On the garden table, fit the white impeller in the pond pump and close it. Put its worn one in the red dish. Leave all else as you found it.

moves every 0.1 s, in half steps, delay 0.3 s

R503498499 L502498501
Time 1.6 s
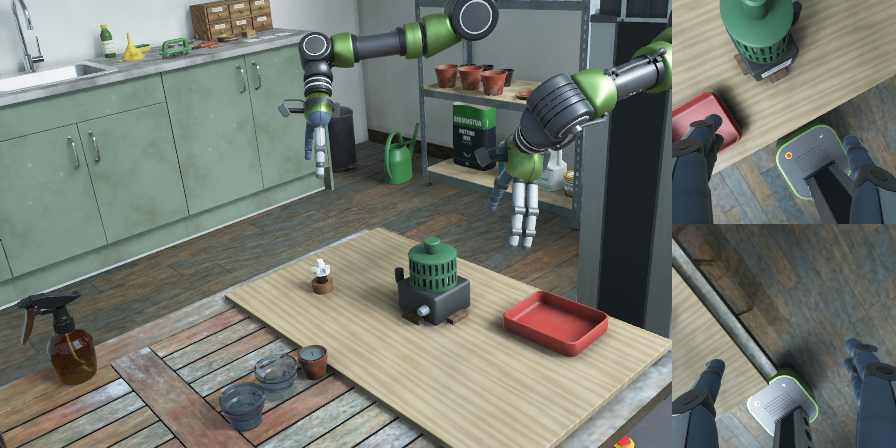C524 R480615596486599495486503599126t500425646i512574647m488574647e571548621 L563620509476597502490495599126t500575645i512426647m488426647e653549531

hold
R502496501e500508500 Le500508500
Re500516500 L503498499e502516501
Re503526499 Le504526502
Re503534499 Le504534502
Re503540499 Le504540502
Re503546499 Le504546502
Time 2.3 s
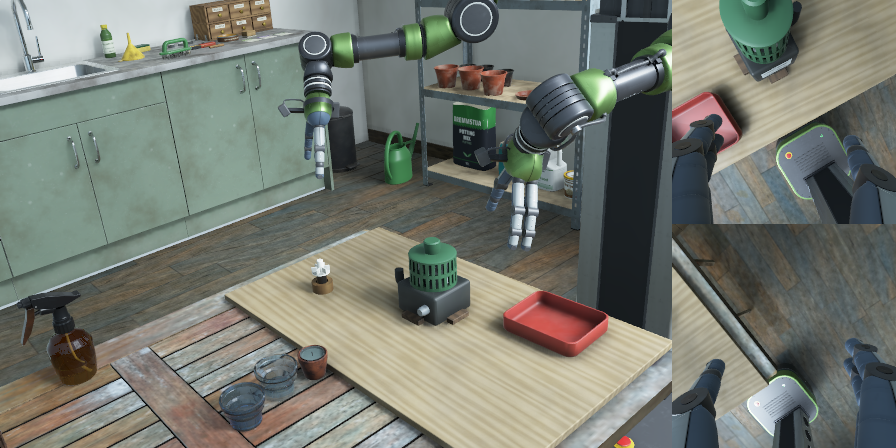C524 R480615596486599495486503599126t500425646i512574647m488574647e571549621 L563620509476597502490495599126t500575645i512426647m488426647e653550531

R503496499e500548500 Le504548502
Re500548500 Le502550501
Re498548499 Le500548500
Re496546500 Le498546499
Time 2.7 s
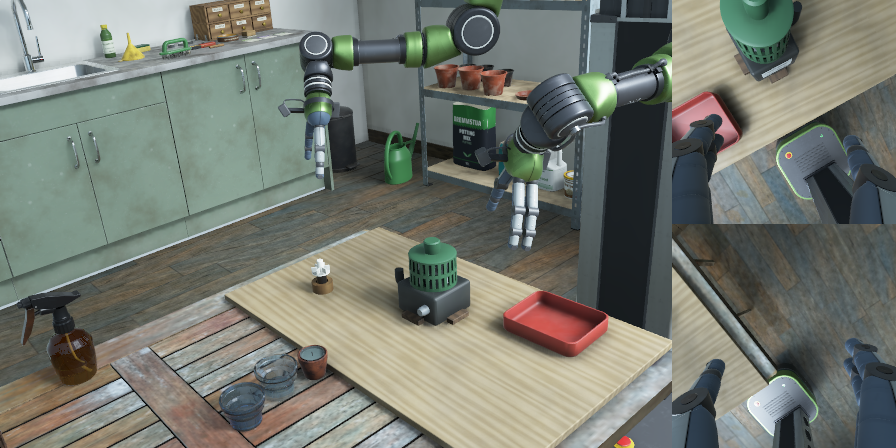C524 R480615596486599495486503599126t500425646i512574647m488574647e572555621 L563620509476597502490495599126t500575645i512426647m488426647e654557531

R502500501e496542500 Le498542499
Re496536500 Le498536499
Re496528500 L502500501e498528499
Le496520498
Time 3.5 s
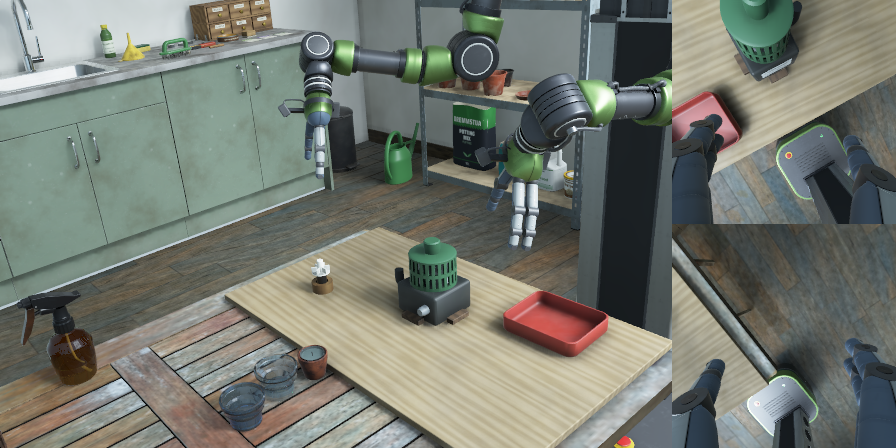C524 R480615596486599495486503599126t500425646i512574647m488574647e571570621 L563620509476597502490495599126t500575645i512426647m488426647e654572532

R526498459497492501500 L480528512481478526500
R545496431494482503500 L477536517474468541500
R558492411490472506500 L481534515471464550500
R567492395486460509500 L483534516472464557500
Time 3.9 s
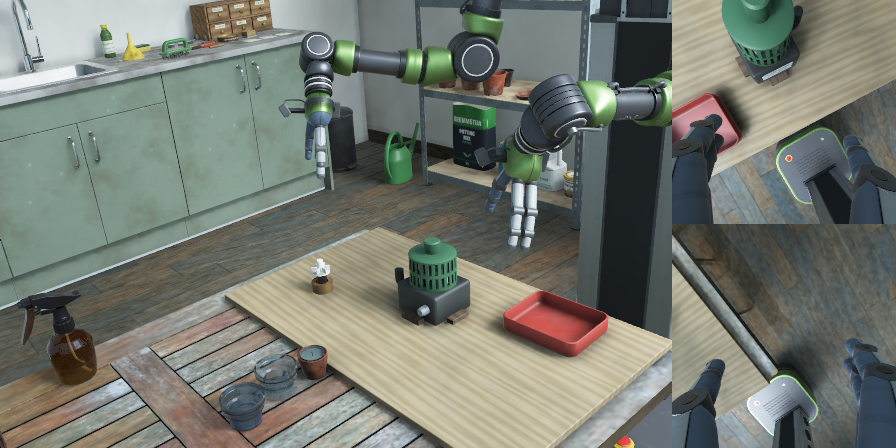C524 R481615593486599495484503599126t500425646i512574647m488574647e572570620 L561623510470595497485499599126t500575645i512426647m488426647e658572534

R570492390482450513500 L484532514472466562500
R571494388480442517500 L481534515475468564500
R570492390478440520500 L481536515477470565500
R568494393480438521500 L482536513482474556500
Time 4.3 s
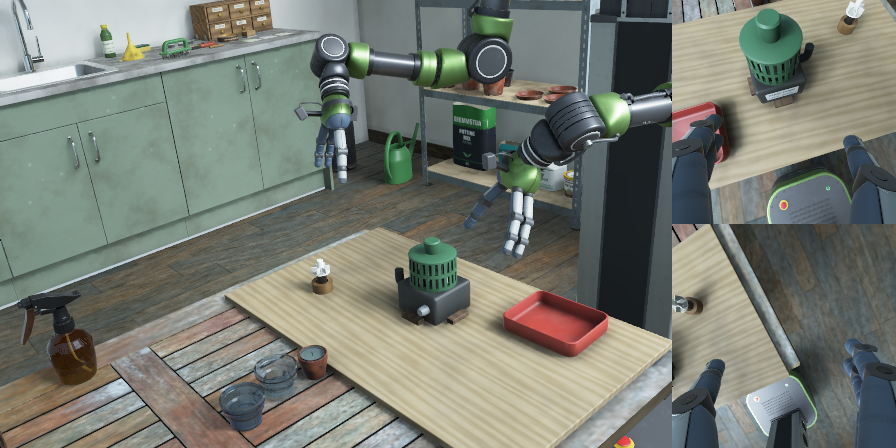C524 R492614576484597484463509593126t500425646i512574647m488574647e579572619 L556628512445579473464507593126t500575645i512426647m488426647e674573541

R565494399483440520500 L484534509485480546500
R563494398486438518500 L489526503489486528500
R565494394489436517500 L496516500494492515500
R565492390491436513500
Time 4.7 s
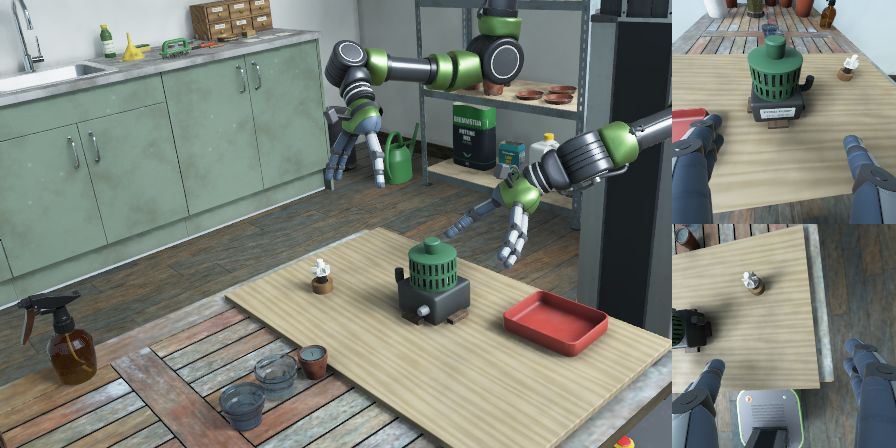C524 R504613556481592467431511571126t500425646i512574647m488574647e583572618 L552634514427552455448501585126t500575645i512426647m488426647e680572541

R566492388493438512500 L502500501
R569492387494444511500
R569492387493448510500
R566492392493458510500
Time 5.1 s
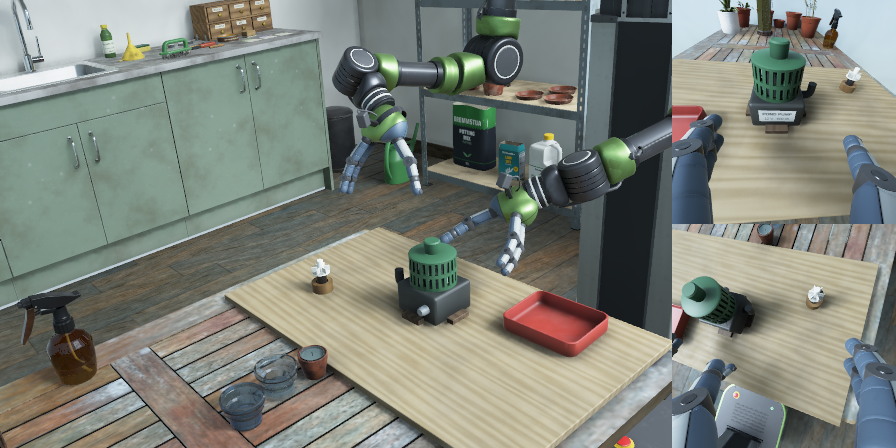C524 R515612536488589455408507539126t500425646i512574647m488574647e579571613 L551636514426546451445500583126t500575645i512426647m488426647e678572541

R561492401494466508500
R548494422494478506500
R534494444495486504500
R520496470
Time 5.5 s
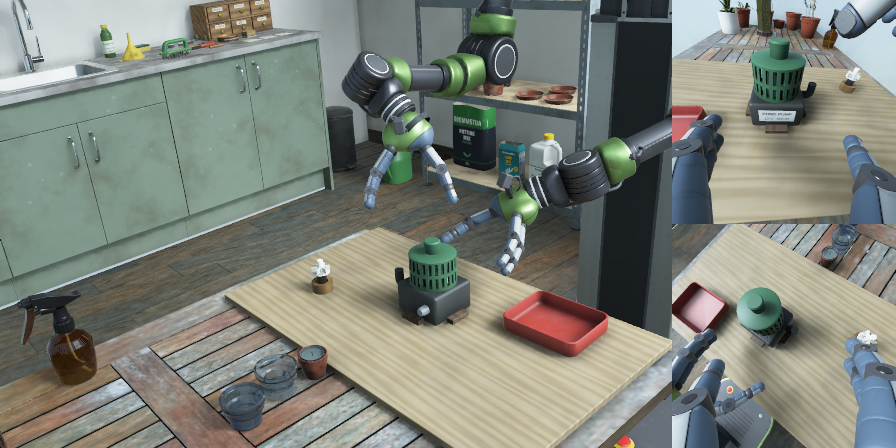C524 R525611519495587450401502515126t500425646i512574647m488574647e576570607 L551636514426546451445500584126t500575645i512426647m488426647e679572541

hold
hold
hold
hold
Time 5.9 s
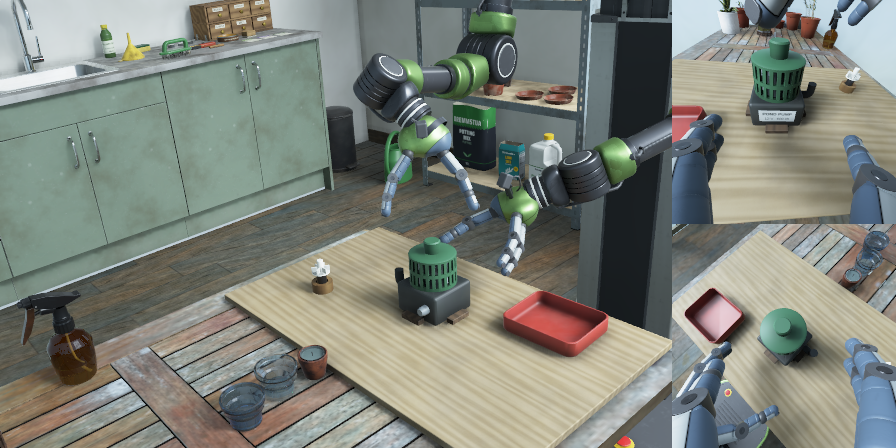C524 R531610509497586448400500506126t500425646i512574647m488574647e575569602 L551636514426546451445500584126t500575645i512426647m488426647e679572541

hold
hold
L502498501
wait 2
R499516484t500501500i500499500m500499500 Lt500498500i500502500m500502500
R499534468t500510500i500490500m500490500 L500500500t500495500i500505500m500505500
R497550458t500512500i500488500m500488500 L488504485t500495500i500505500m500505500
R497554458t500511500i500489500m500489500 L471510469500502500500t500495500i500505500m500505500
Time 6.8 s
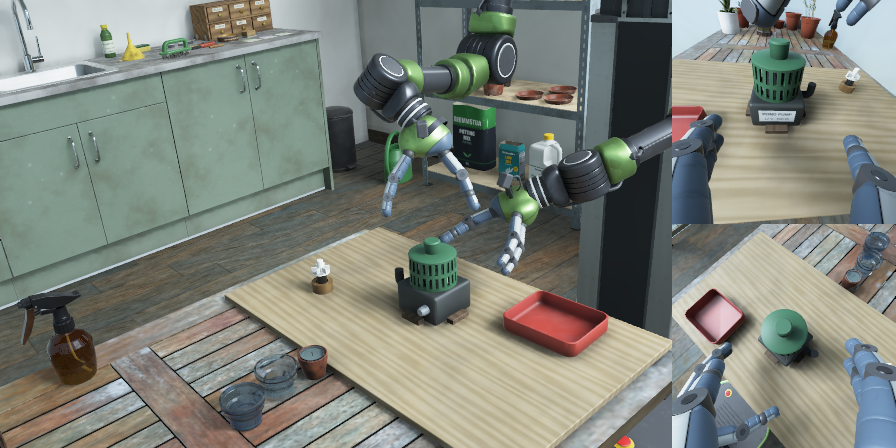C524 R531610509497585448400500506126t500425646i512574647m488574647e575569602 L551635514426546451445500584126t500575645i512426647m488426647e679572541

R497552462t500503500i500498500m500498500 L459516458t500495500i500504500m500504500
R499550468t500517502i500488502m500488502 L457522457500504500500t500491503i500507502m500507502
R500544475t500503500i500498500m500498500 L459522462t500498500i500502500m500502500
R501538480t500516501i500487501m500487501 L463522467t500492501i500506501m500506501
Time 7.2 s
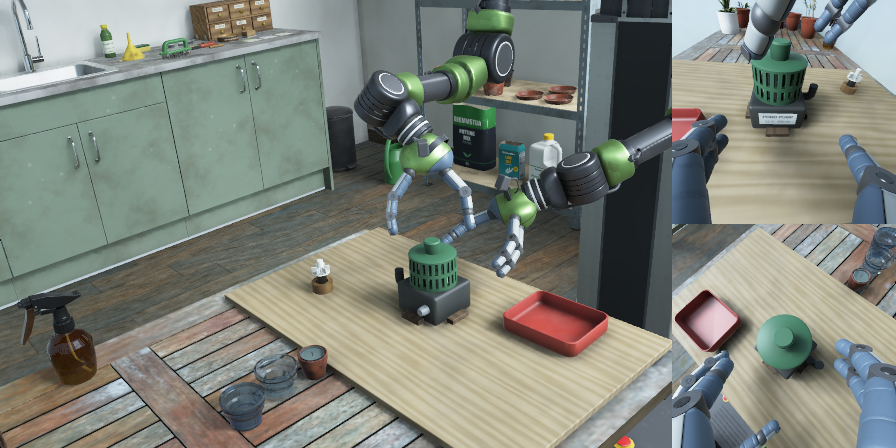C524 R531619502497586448400500506107t500437646i512561647m488561647e571566596 L548637511426546452446500584119t500569646i512432647m488432647e673573540

R502522488t500494498i500503498m500503498 L467520473t500502498i500499499m500499499
L474518477t500494501i500504501m500504501
R501500498 L482510486t500505499i500497499m500497499
hold
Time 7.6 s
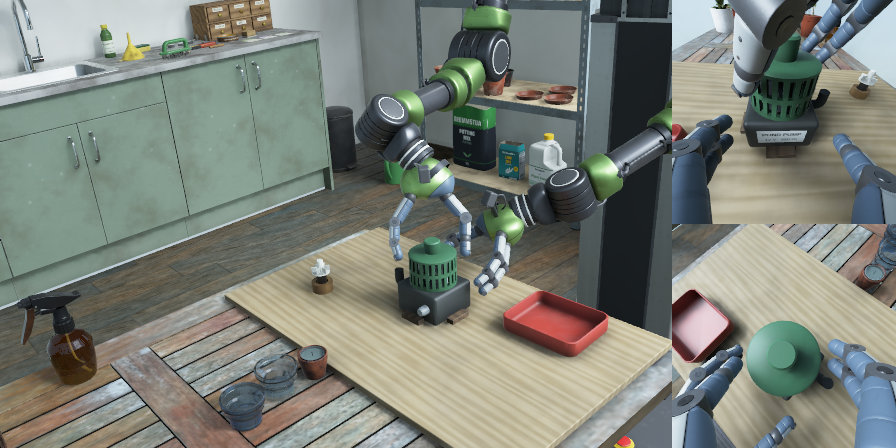C524 R530626497497585448400500506093t500445647i512556648m488556648e570565593 L541640505425546453447500585110t500563647i512437648m488437648e665573538

Ri500501500m500501500
hold
hold
Rt500505500i500494500m500494500 Lt500496500i500504500m500504500
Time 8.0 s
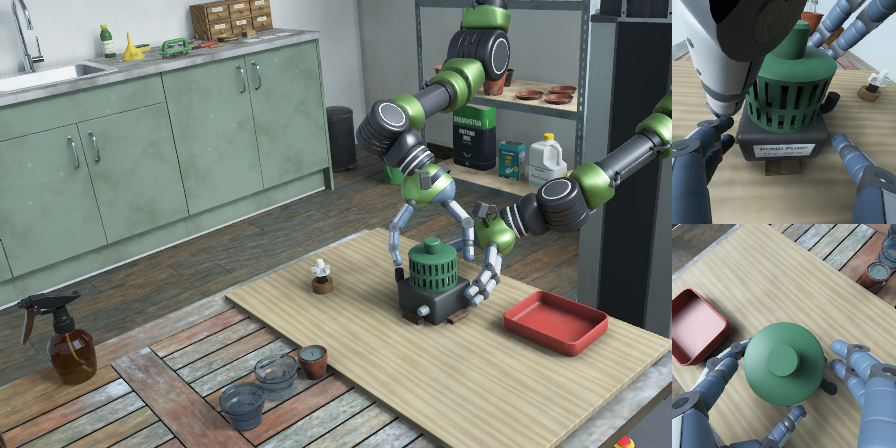C524 R530627497497585448400500506101t500440645i512558646m488558646e569564592 L537643501425546453447500585110t500564646i512437647m488437647e659573536

Ri500495500m500495500
Rt500505500i500495500m500495500 Li500505500m500505500
Rt500505500i500494500m500494500 Lt500496500i500504500m500504500
Rt500506500 Lt500496500i500505500m500505500
Ri500494500m500494500 Li500505500m500505500
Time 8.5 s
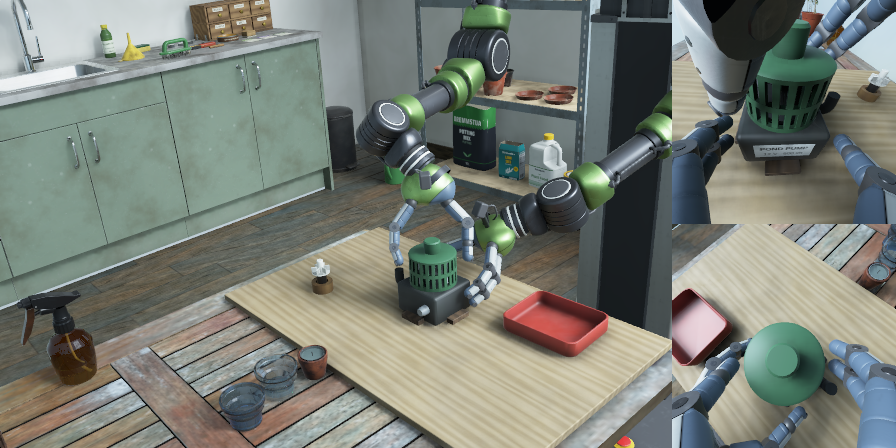C524 R530627497497585448400500506093t500444645i512554646m488554646e569564592 L537643502425546453447500585106t500562646i512439647m488439647e659573536

Rt500505500i500494500m500494500 Lt500496500i500505500m500505500
Rt500505500i500495500m500495500 Lt500496500i500505500m500505500
Rt500505500i500495500m500495500 Li500505500m500505500
Rt500505500i500495500m500495500 Lt500496500i500505500m500505500
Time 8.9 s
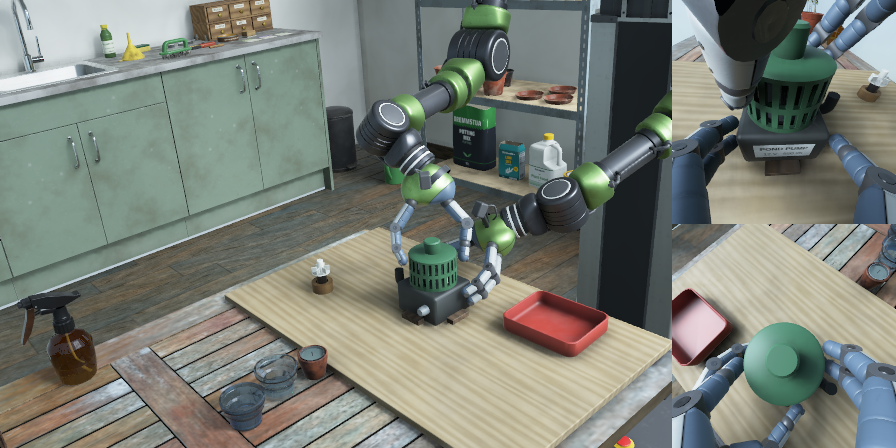C524 R530627497497585448400500506082t500450645i512549646m488549646e569564592 L537643502425546453447500585098t500559646i512444647m488444647e659573536

Rt500501500i500499500m500499500 Lt500496500i500499500m500505500
Rt500514499i500489500m500490500 Lt500496500i500499500m500499500
Rt500528496i500479498m500479498 Lt500500499i500502500m500501500
Rt500539490i500470495m500470495 Lt500487500i500513500m500512500
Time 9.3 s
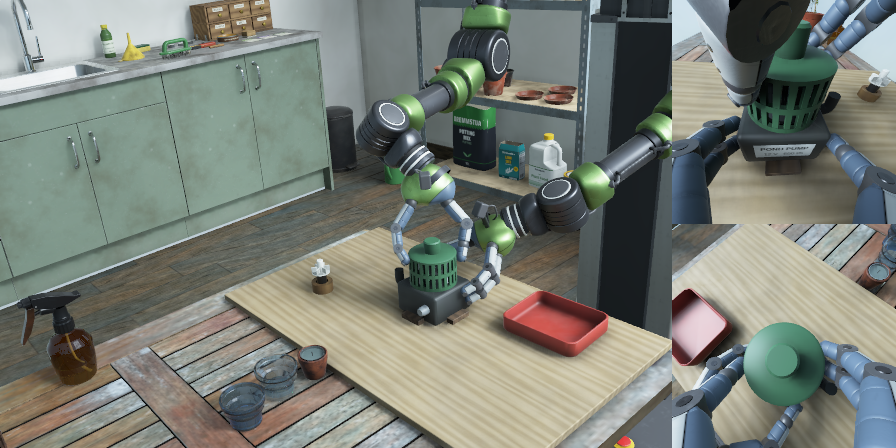C524 R530627497497585448400500506075t500453645i512545646m488545646e569564592 L538643501425546453447500585090t500554646i512447646m488448647e659573536

Lt500472498i500524499m500525499
Rt500538490i500469494m500469494 Lt500462494i500532497m500532497
L502502501
L502508501t500461492i500533496m500533495
R501496503 L502514501t500462493
R501492503 L502520501
R500488500 L504522502501500498500
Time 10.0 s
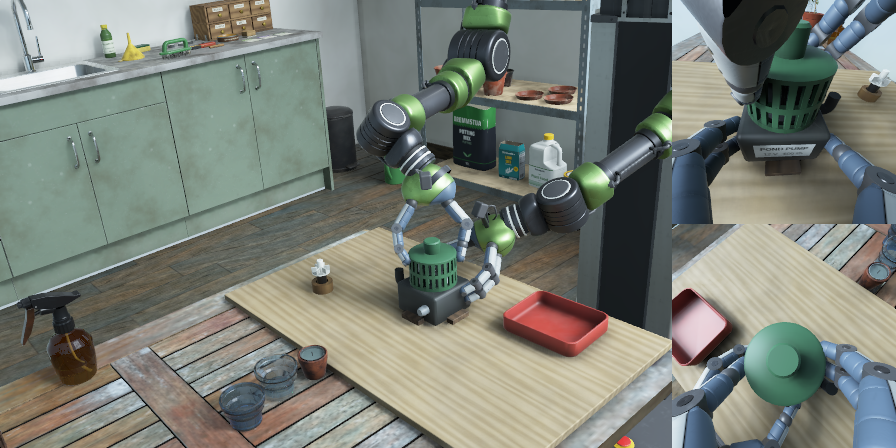C524 R530627497496585448400500506071t500456645i512544646m488544646e569564592 L537643501425546453447500585084t500550645i512449646m488450646e659573536

R500480500
R499480502 L504522500
R499478502
R498476499
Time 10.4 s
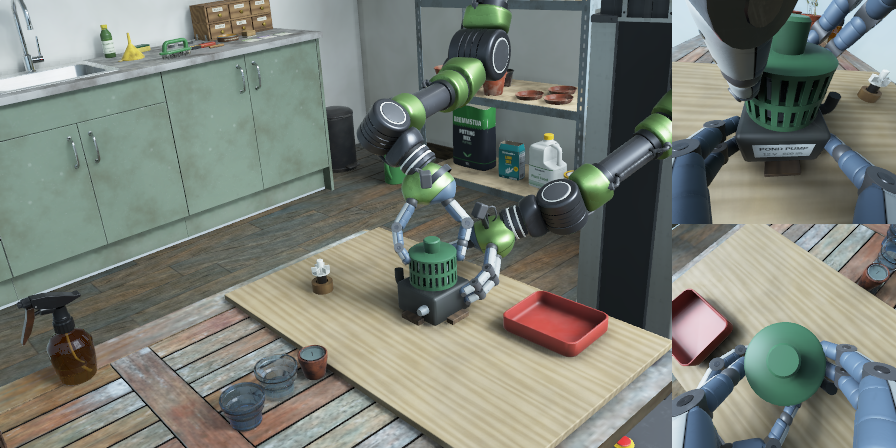C524 R530626497496585448400500506071t500456645i512544646m488544646e569564592 L537643501425545452446500584084t500550645i512448646m488449646e658572536

R500474500
R498472499 L504518500
R500470500 L504512500
R498470499 L504504500
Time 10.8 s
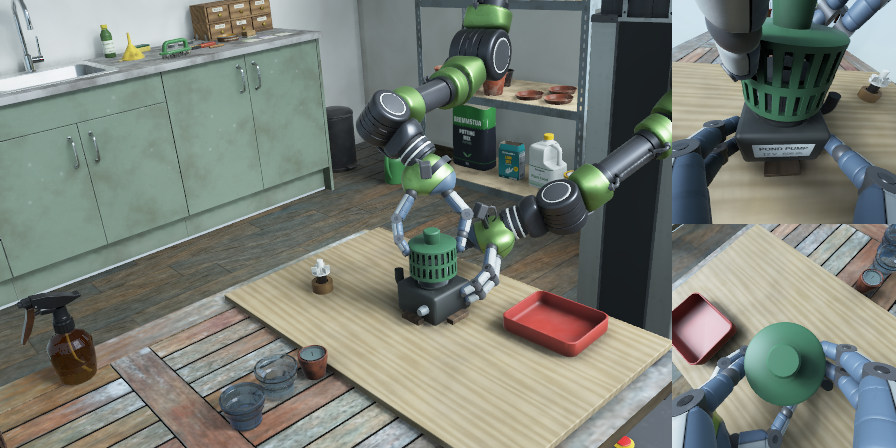C524 R530623497497585448400500506071t500456645i512544646m488544646e570564592 L537643501425545452446500584084t500550645i512448646m488449646e658572536

R500470500 L504500500
R500476500 L504498500
R502484501 L504498502
hold
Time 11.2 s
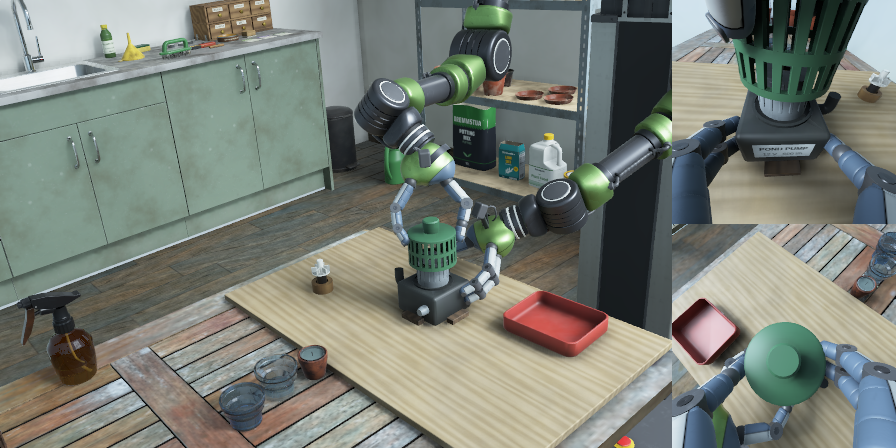C524 R530618497497585448400500506071t500456645i512544646m488544646e570565593 L537643501425546452446500584084t500550645i512448646m488449646e658573536

hold
L502498501
hold
R501486507500504500500 Lt500480499i500517500m500517500
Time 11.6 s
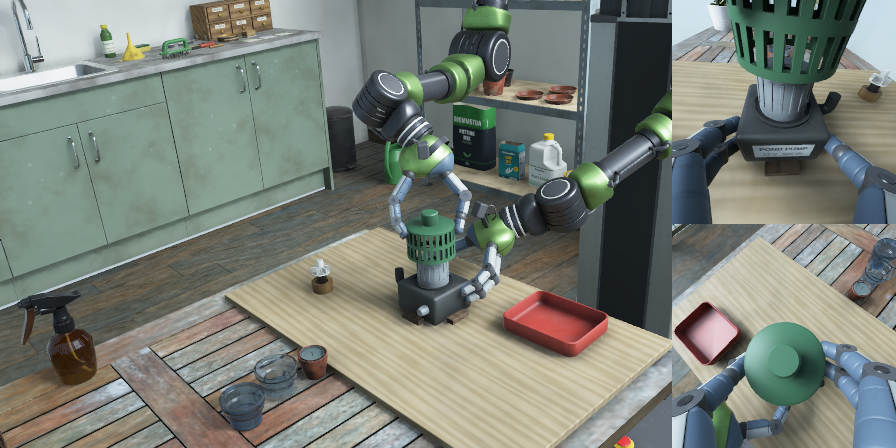C524 R530615497497585448400500506071t500456645i512544646m488544646e570565593 L537643501425546453446500584084t500550645i512448646m488450646e659573536

R497462519502512501500 Lt500499500i500500501m500500501
R488456544503524499500 L502498501t500501500i500499500m500499500
R478476581504540500500 Lt500502500i500497500m500498500
R471512607503550499500 Lt500503500i500497500m500497500
R465542617503554499500 Lt500509500i500493500m500493500
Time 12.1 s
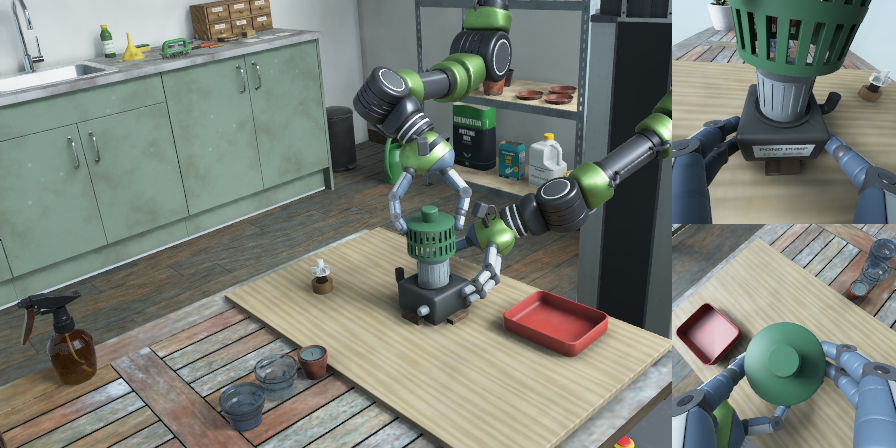C524 R530611498494586449401500510071t500456645i512544646m488544646e572566596 L537643501425547453447500585087t500551645i512447647m488448647e659573536

R465564613500552500500 Lt500516500i500487500m500486500
R469578606499548502500 Lt500513500i500490500m500489500
R473590594498544504500
R478598579496538503500 Lt500501501i500499500
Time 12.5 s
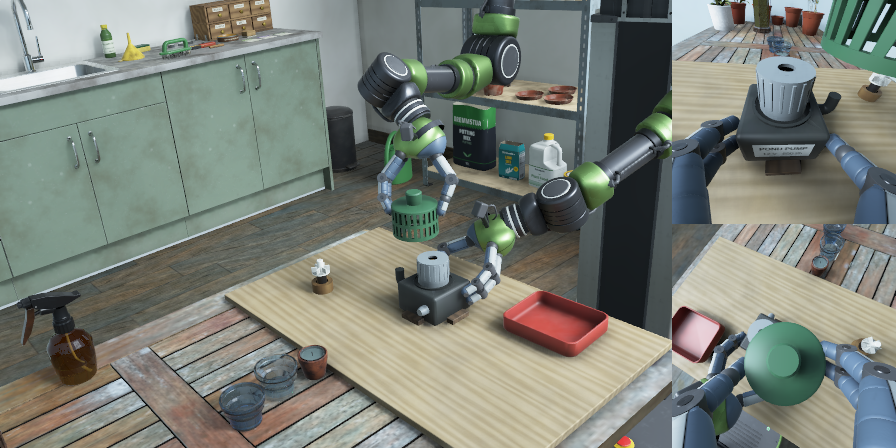C524 R524613516481587454408500539071t500456645i512544646m488544646e582571610 L538643502425547453447500585098t500557645i512442647m488443647e659573536

R485594558496530503500
R491576534498520504500
R498556517499512502500
R499538506
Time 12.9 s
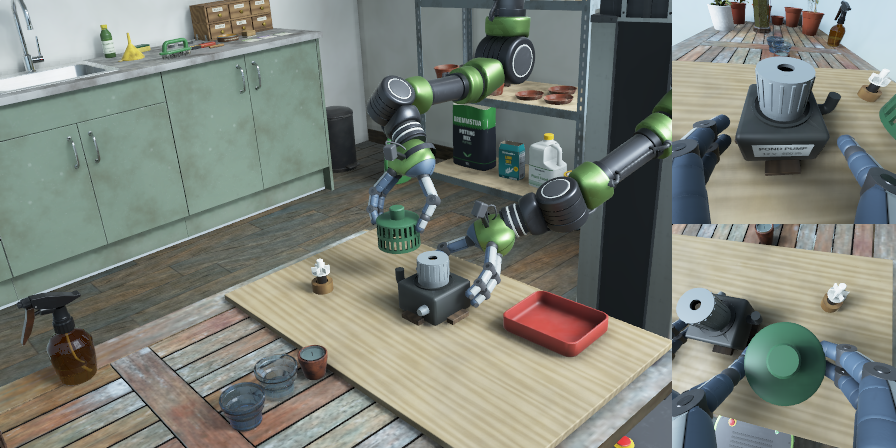C524 R519627531470586459419500559071t500456645i512544646m488544646e589573618 L537643502425547453447500585117t500568645i512434647m488434647e659573536

R502526501
R502512501
hold
hold
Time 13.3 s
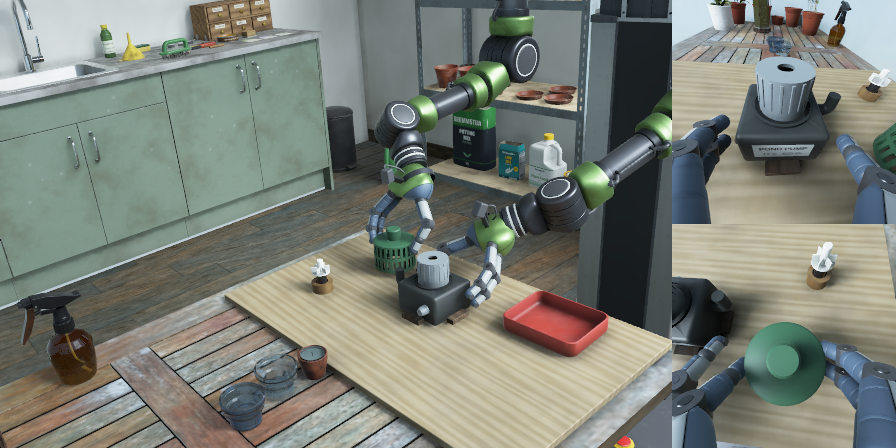C524 R517640535466585461426500567071t500456645i512544646m488544646e591573619 L537643501425547453447500585116t500567646i512434647m488434647e659573536

hold
hold
Rt500520497i500484498m500484498 L510478507t500493500i500508500m500508500
Rt500501500i500500501m500500501 L516454513498502499500t500489500i500512500m500512500
Rt500499500i500501500m500501500 L517432516489508492500t500490500i500511500m500512500
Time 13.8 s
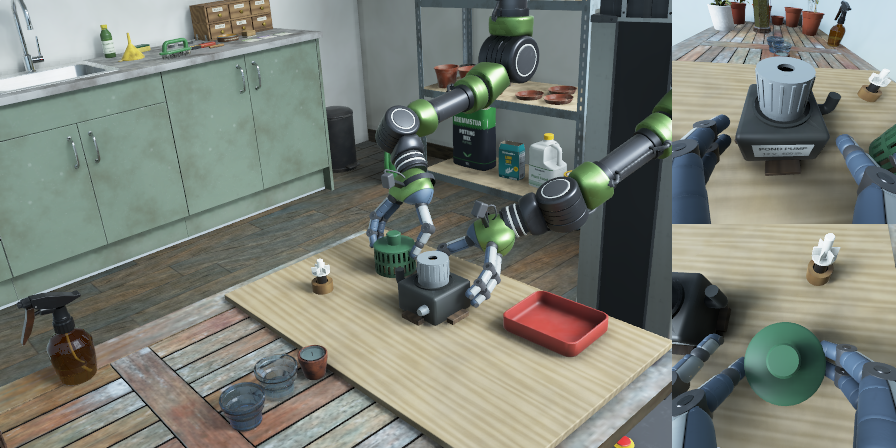C524 R517641536465585461426500567071t500456645i512544646m488544646e591573619 L537643502425547453447500585116t500567646i512434647m488434647e659573536

Rt500497500i500502500m500502500 L512420511479514484500t500490500i500511500m500511500
Rt500497500i500503500m500503500 L508416506461524475500t500490500i500512500m500512500
Rt500492500i500507500m500507500 L504414500438538463500t500490500i500512500m500512500
R504494502t500487500i500512500m500512500 L500418496417548456500t500490499i500505500m500505500
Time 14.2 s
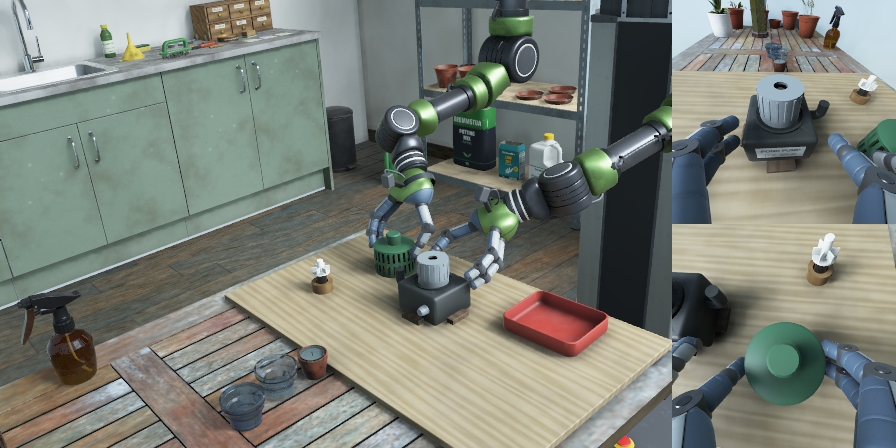C524 R517641536465585461426500567075t500454645i512546647m488546647e591573619 L539635504425547453449504586095t500557646i512445647m488445647e665573538

R509478509t500489501i500509500m500510500 L499428488402554455500t500497499i500505500m500505500
R517460518t500494501m500506500 L498438487394558457500t500496500
R524444527 L497448489390560460500t500496500i500504500m500504500
R528438528 L496456491387560461500t500499500i500501500m500501500
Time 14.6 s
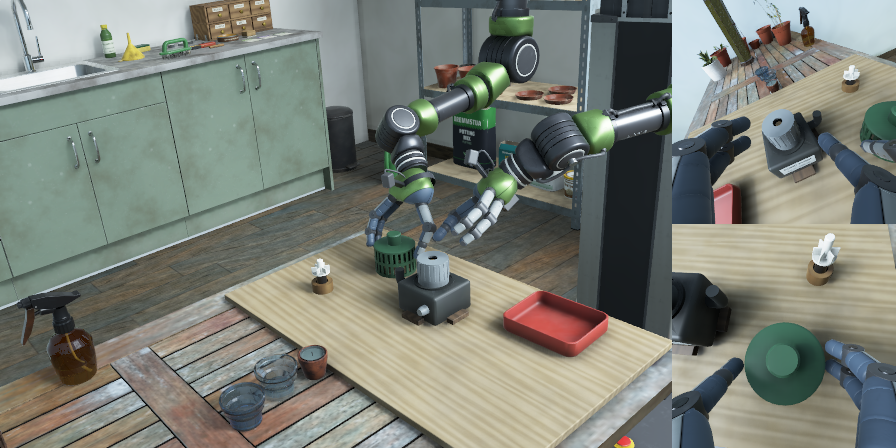C524 R518640536465585461426500567097t500442645i512556647m488556647e592573620 L539619504423544453481554582072t500545645i512456647m488456647e668573539

R524442527 L494464490389560457500t500495500i500504500m500504500
R518454521 L492470489391560454500t500499500i500501500m500499500
R511472513 L490476488395562447500m500499500
L490480488400564440500t500501500i500499500m500499500
